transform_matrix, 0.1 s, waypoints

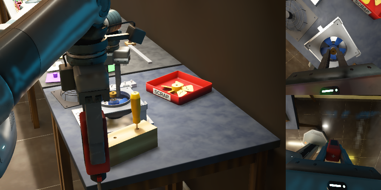R 367 -332 357, 1 0 -100, 17 -99 0, 42. L 383 466 99, 0 0 -100, 98 -18 0, 26. Base. Camera 422 -1021 777, 4 91 -42, 100 -6 -3
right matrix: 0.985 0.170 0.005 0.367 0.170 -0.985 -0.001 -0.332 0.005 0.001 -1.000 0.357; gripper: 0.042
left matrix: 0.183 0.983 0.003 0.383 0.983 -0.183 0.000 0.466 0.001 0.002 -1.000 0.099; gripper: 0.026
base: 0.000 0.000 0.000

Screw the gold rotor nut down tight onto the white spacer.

right matrix: 0.983 0.182 0.000 0.367 0.182 -0.983 0.003 -0.332 0.000 -0.003 -1.000 0.358; gripper: 0.031
left matrix: 0.176 0.984 0.002 0.383 0.984 -0.176 0.000 0.466 0.001 0.002 -1.000 0.094; gripper: 0.000
